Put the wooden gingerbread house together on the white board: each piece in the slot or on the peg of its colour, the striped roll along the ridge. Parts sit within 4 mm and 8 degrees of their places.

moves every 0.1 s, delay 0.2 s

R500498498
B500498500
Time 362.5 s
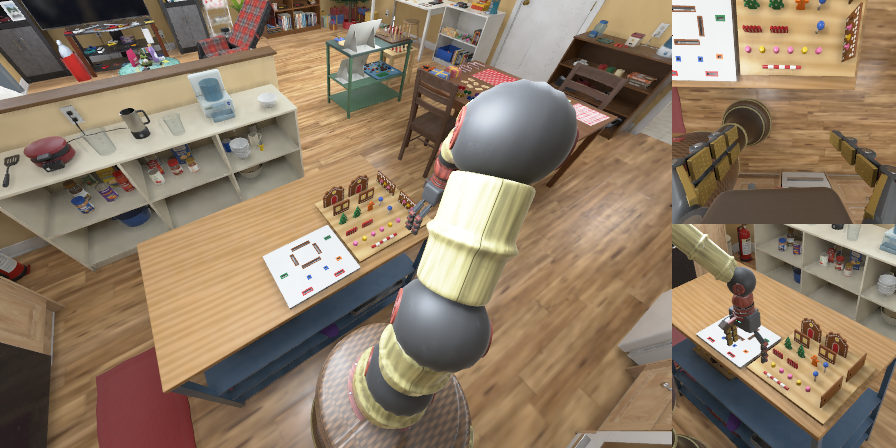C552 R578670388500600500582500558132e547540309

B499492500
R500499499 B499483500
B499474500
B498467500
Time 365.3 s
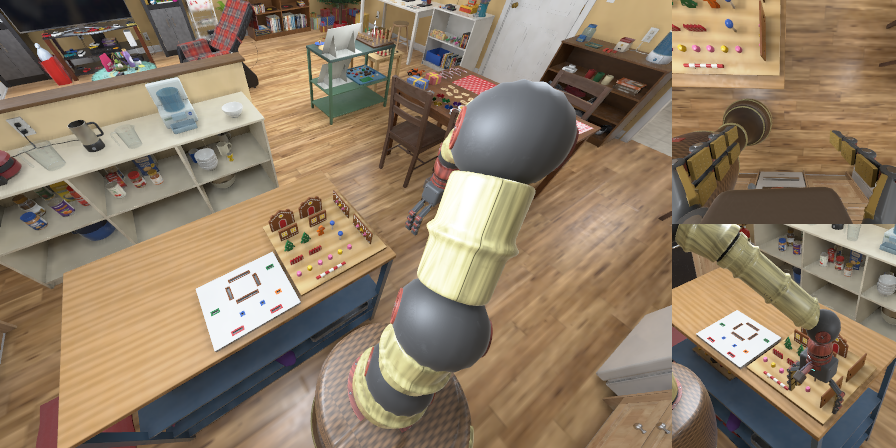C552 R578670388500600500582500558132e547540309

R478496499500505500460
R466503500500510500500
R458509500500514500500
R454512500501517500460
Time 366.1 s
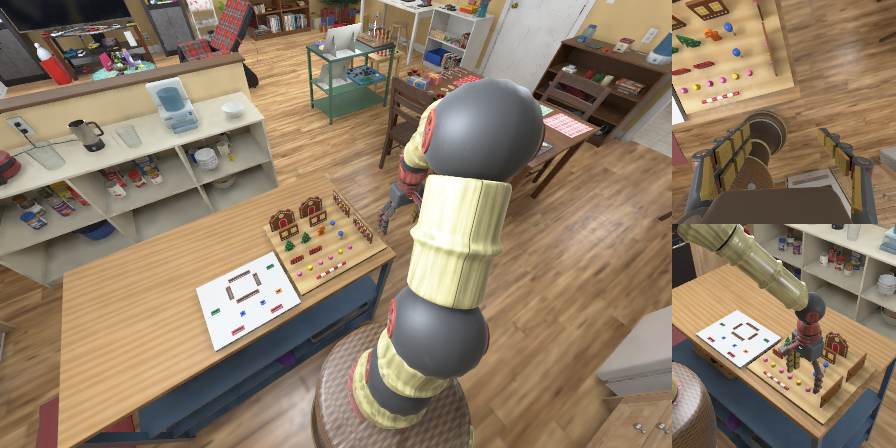C552 R551676389501600500596499527095e538540310

R454517500501518501460
R455518500501518501460
R455519500500518501460
R455518500501519501468
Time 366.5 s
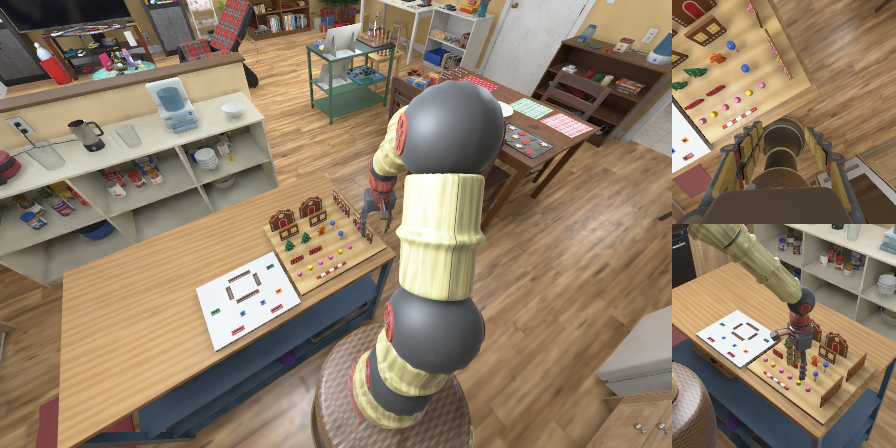C552 R534683389501600500600499503063e533541313

R455518500501519501500
R455519500501518501500
R454519500500518501500
R454518501501519501500
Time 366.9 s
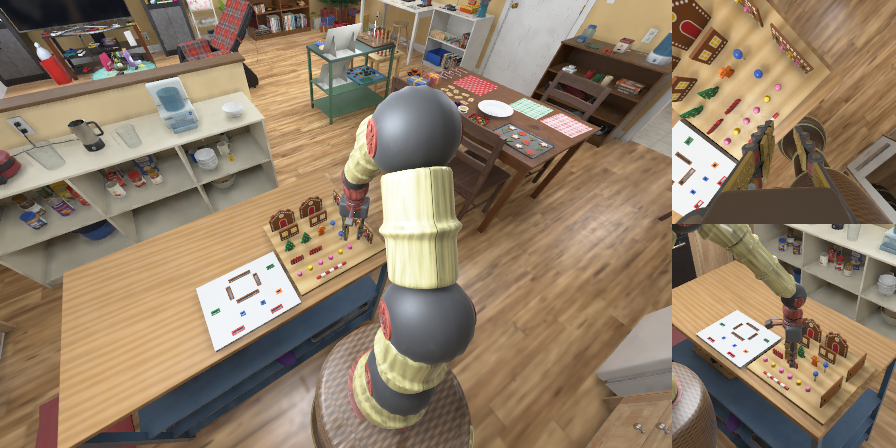C552 R515692390501600500597499476027e526545319

R455519500501519501500
R456520500501519502500
R456520500501519502500
R456521501501518501500
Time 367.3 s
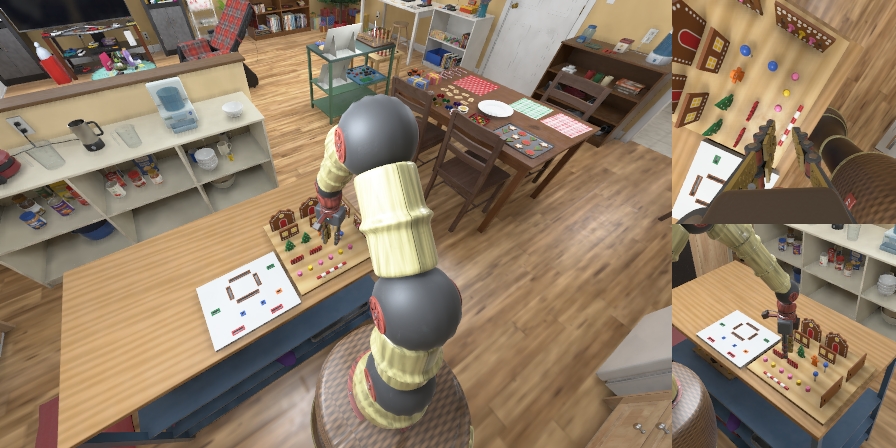C552 R496700391501600501587499451026e516550325

R457522501500518501500
R458524501500518501500
R461524501501518501500
R466524501501516501500
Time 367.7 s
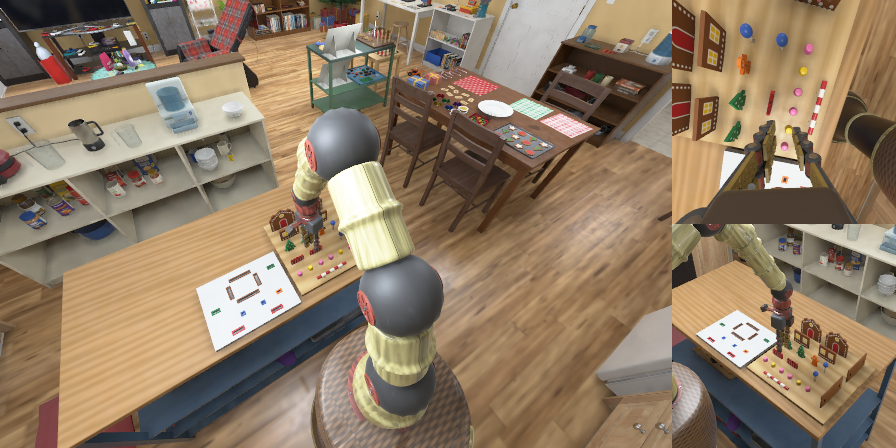C552 R478710391501600500570499429026e506558331

R474523500501512501500
R482522500501508501500
R490517501
R497512500500501501500
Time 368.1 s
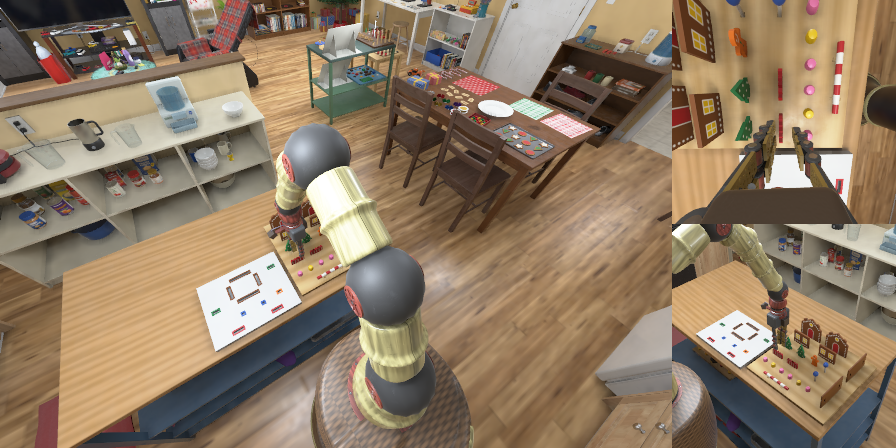C552 R464722392501600501553500415026e494568337

R500505500
hold
hold
hold
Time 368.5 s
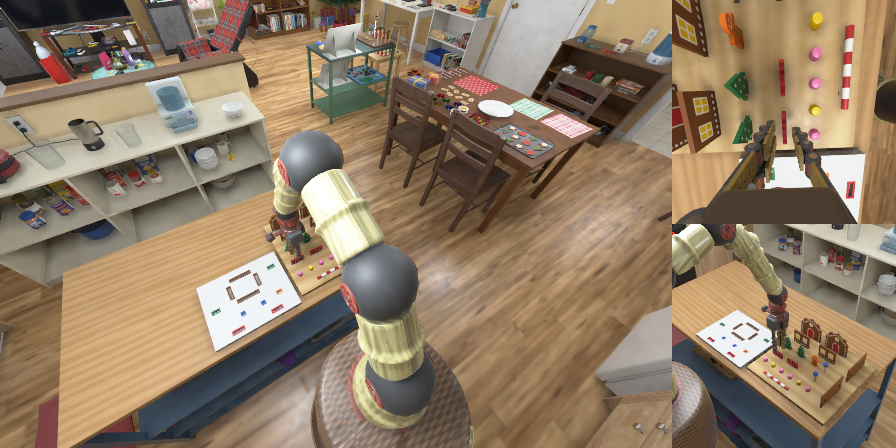C552 R462726392501600501552500415026e493571338

hold
hold
R501498499
R502497499
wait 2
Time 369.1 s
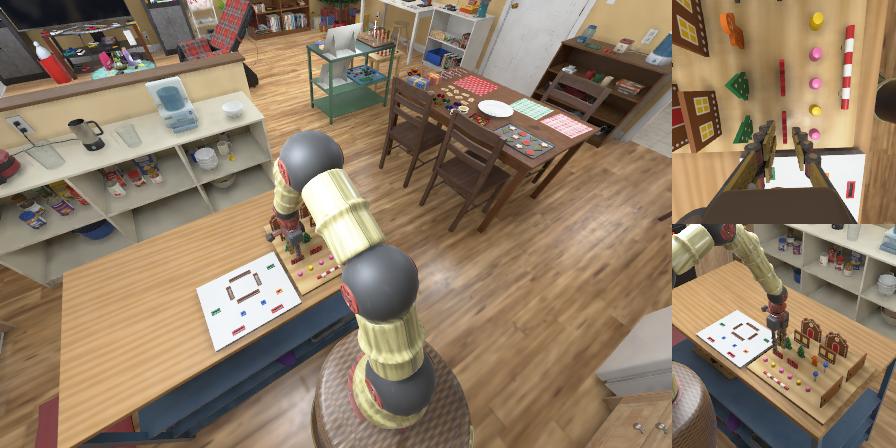C552 R462726392501600501552500415026e493571338

hold
R500504499500500501500
R499511499
R499518498
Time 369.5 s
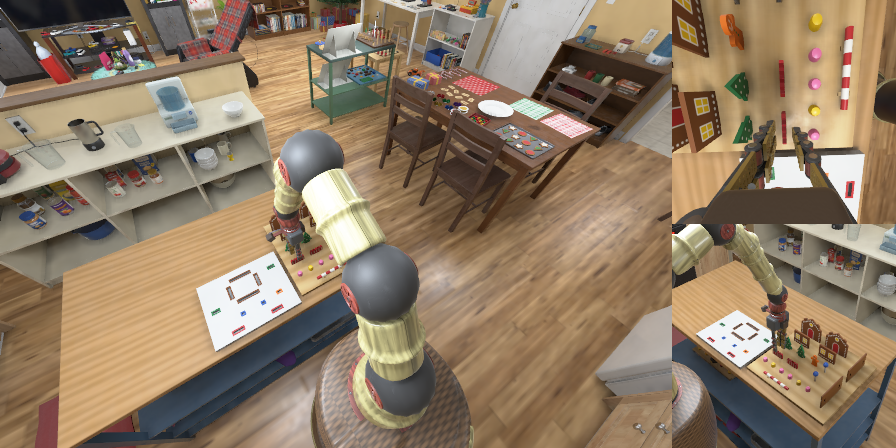C552 R462726392500600501552501415026e493571338

R499519499500500501486
R500516499
R501510500500501501500
R502504499
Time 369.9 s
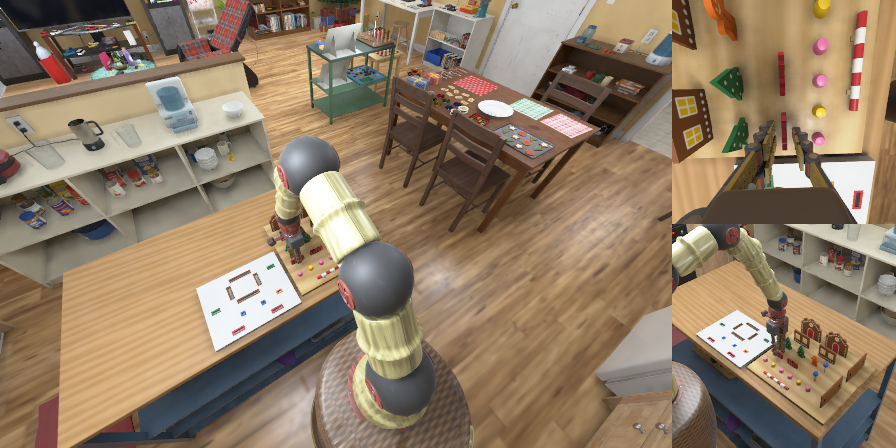C552 R462733391499600500552501415026e491575341

R502500499
hold
R501499499500500500484
hold
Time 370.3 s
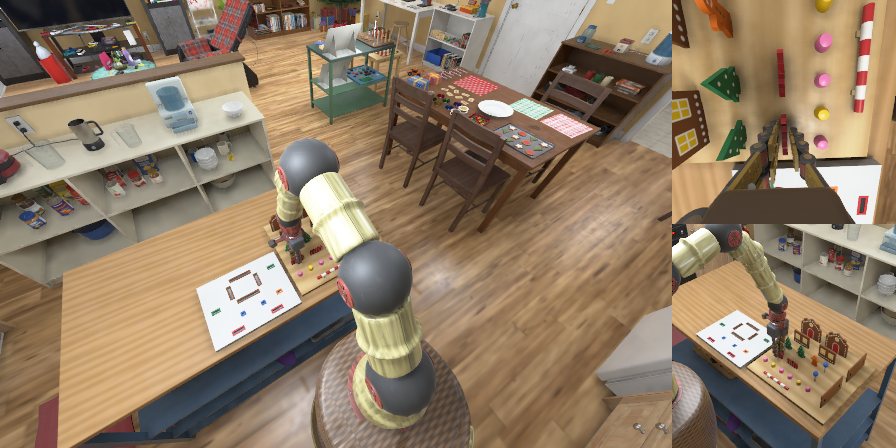C552 R462736391499600500552501414012e491577342

hold
hold
hold
hold
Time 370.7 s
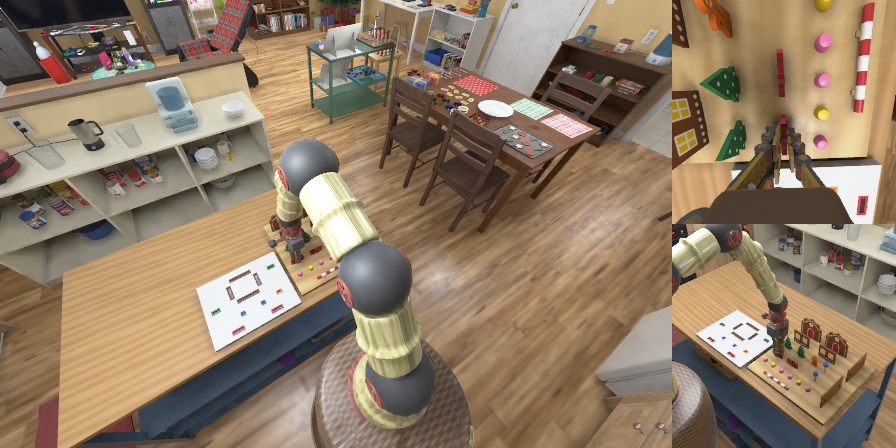C552 R462736391499600500552501414007e491578343

hold
hold
R501492499
R500485498
R496481492
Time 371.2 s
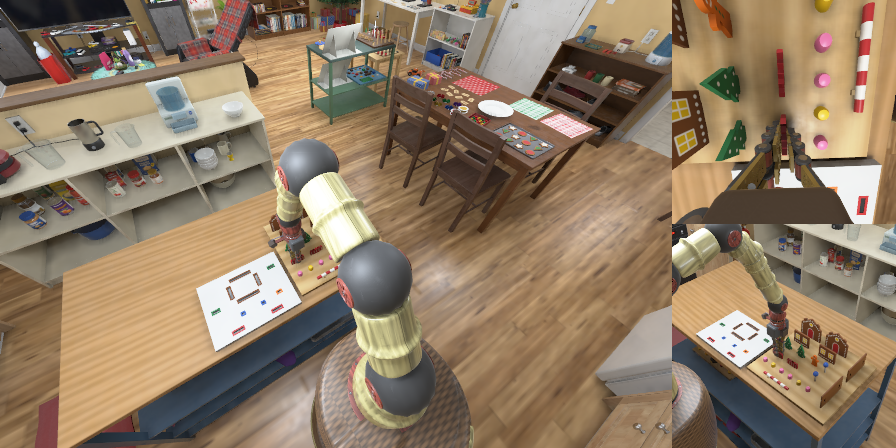C552 R462736391499600500552501414007e491578343

R490482483
R482484472
R477487463
R474490457
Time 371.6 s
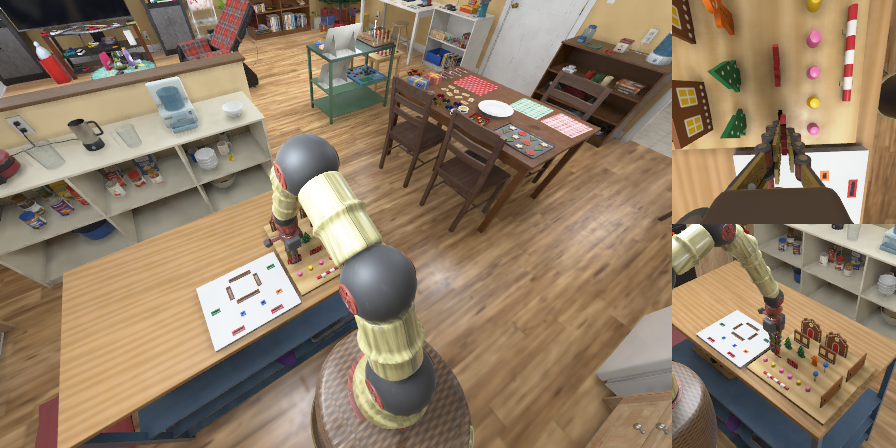C552 R459729387499600501552501414007e491572338

R472492456
R473494456
R473495457
R473496457
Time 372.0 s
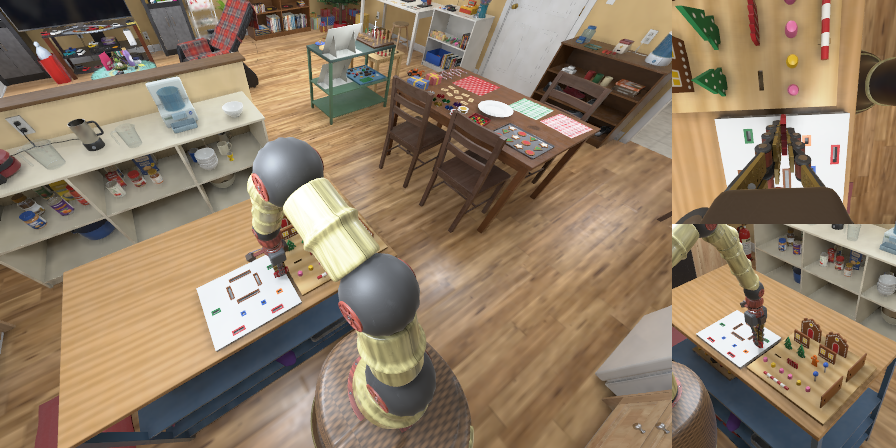C552 R447725369499600501552501414007e485567328

R473496457
R473496456499499500500
R473497456
R473498456
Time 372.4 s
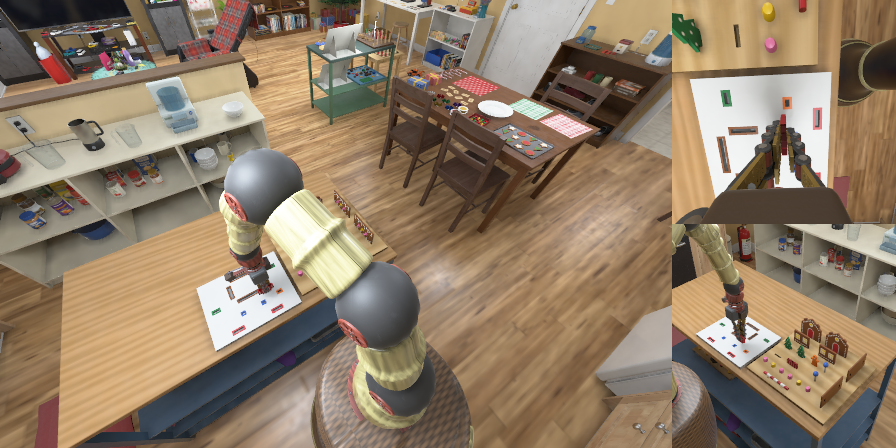C552 R435724351500600501552501414007e478565317

R473499457
R475501459
R477503463
R481506470
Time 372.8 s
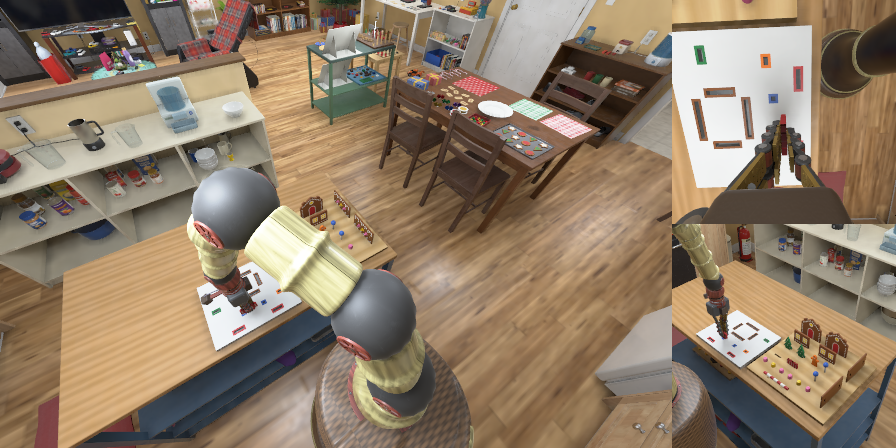C552 R423724333500600501552501415007e471564307

R486508477
R493509487
R498508495
R501504499
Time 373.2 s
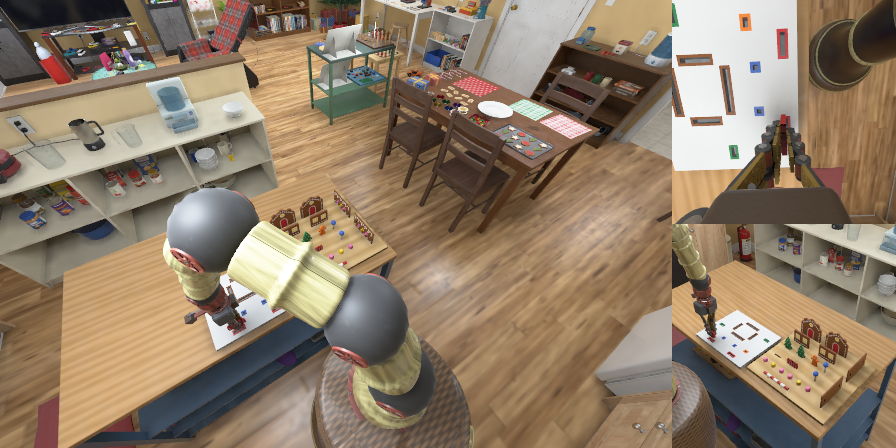C552 R416727322500600501552500415007e465567301

hold
hold
R501501499
R501503499499500501500
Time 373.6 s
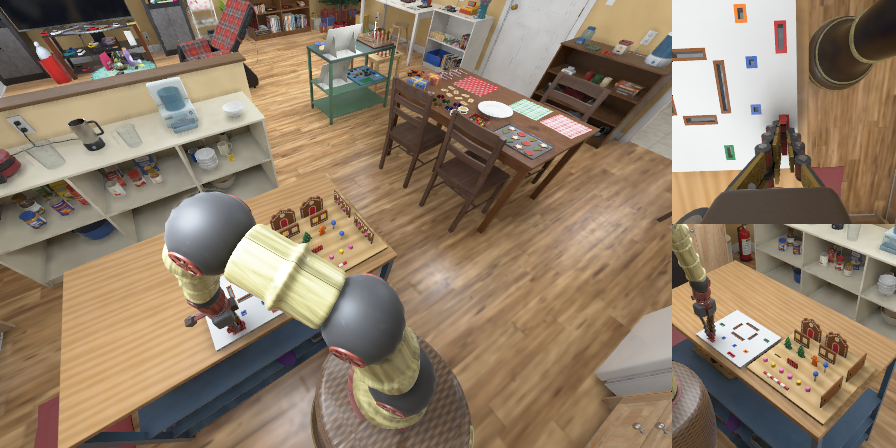C552 R415729321500600500552500415007e463569300

R502503500
R502502501
R502502500
R501502499
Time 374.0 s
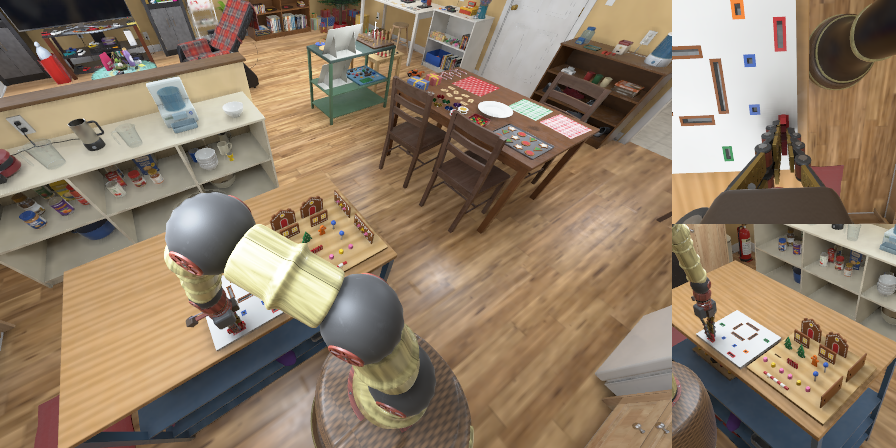C552 R416731321499600499552500415007e463570301

R501502499
R501502500
R501504500
R501505499
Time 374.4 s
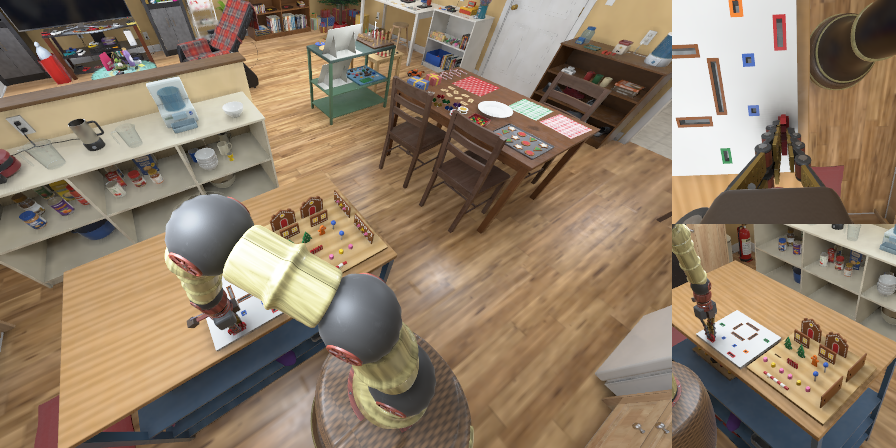C552 R415733321499600499552500415007e462571301

R501504499
hold
hold
hold
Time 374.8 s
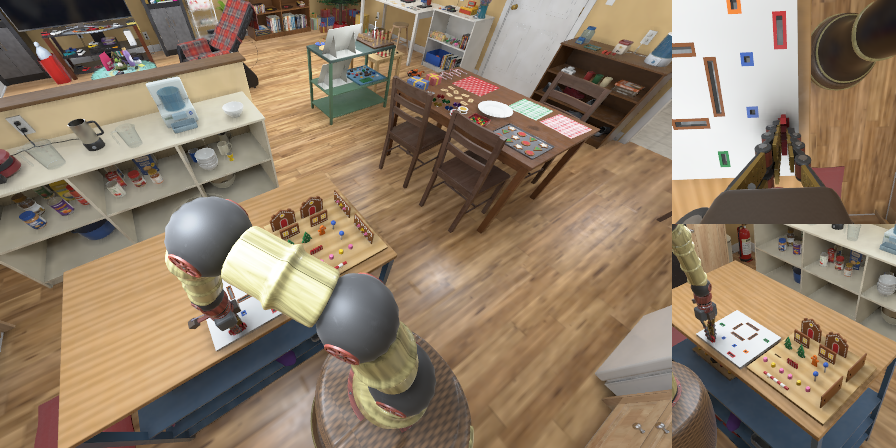C552 R415735321499600499552500415007e461572302

R501498499500500500519
hold
hold
hold
hold
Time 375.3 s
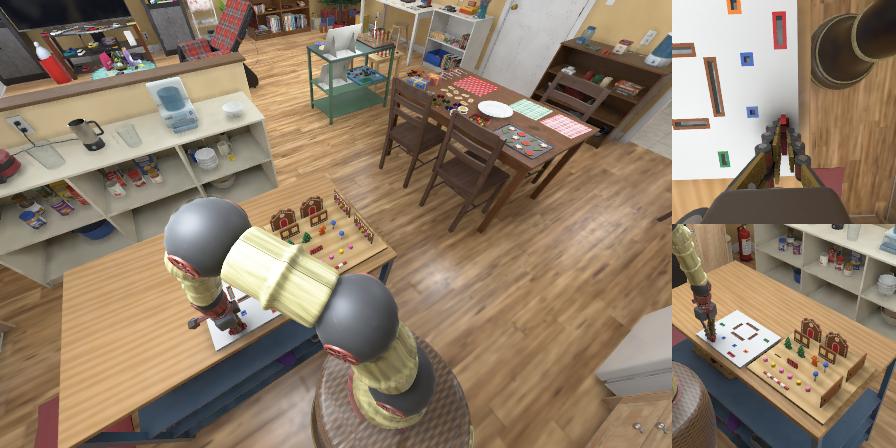C552 R415735321499600500552500415007e461572301

R502498500
hold
hold
hold
